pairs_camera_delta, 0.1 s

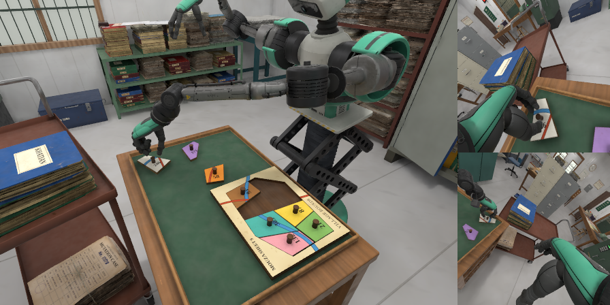R -147 -442 929, 1 83 56, -88 27 -39, 96, tips 15 -12 123, 21 106 124, 4 106 125, -13 107 122, -28 104 102. L -238 -5 781, 1 82 58, 99 9 -15, 23, tips 15 -28 124, 24 -66 125, 6 -66 125, -10 -40 66, -21 -39 60. Base. Camera 489, -1 -83 -56

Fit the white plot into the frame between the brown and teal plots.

R: position x=+0 y=+0 z=+0 | L: position x=-3 y=+4 z=+3 rotation rx=-0.2 ry=-0.2 rz=+0.2 thumb thumb_x=+0 thumb_y=+0 thumb_z=+0 ring ring_x=+0 ring_y=+0 ring_z=+0 little little_x=+0 little_y=+0 little_z=+0 | base forward=+0 left=+0 turn_left=+0.0
